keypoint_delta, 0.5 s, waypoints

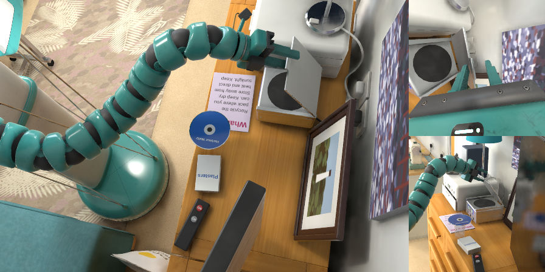R 107 798 485, 89 46 -4, 46 -89 -2, 38. Camera 2122, -13 93 34, 99 13 0

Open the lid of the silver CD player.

R532481487505491505499498506
